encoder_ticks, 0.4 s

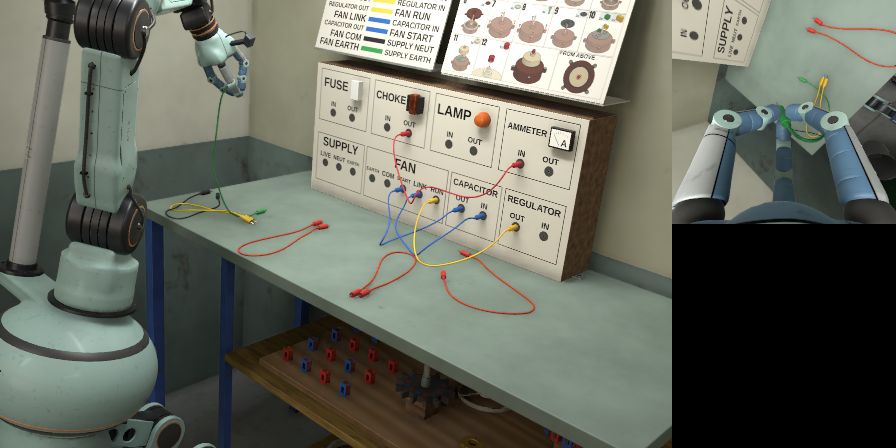R joints -39 -25 105 -30 65 -135, 361 127 320, 54 -1 -84, -84 4 -54, 7, tips 0 -12 144, 9 5 145, -10 5 145. Torso joints 101. Base. Camera -693 -1259 630, 67 66 -34, 72 -69 7
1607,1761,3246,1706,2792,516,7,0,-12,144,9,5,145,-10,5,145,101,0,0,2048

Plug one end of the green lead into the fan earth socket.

1602,1853,2886,1776,3096,392,0,0,-6,141,-7,1,136,6,0,136,101,0,0,2048
